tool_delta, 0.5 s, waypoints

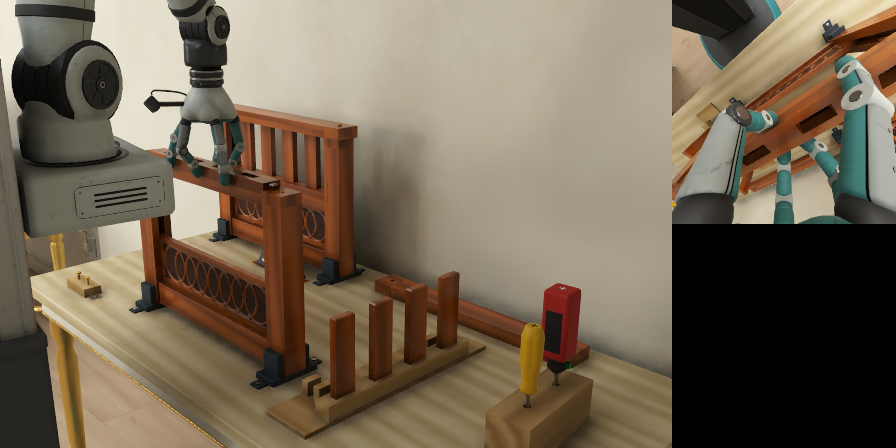R -232 317 1368, -2 100 0, 74 2 67, 33, tips 0 -26 146, 89 -29 145, 14 20 145, -14 19 145, -89 -30 145. Base. Camera 650, 0 30 95, 100 1 0

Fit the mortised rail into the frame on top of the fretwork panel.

R499502587500501500485t500531480i501500500m506474489r496472487l499501500
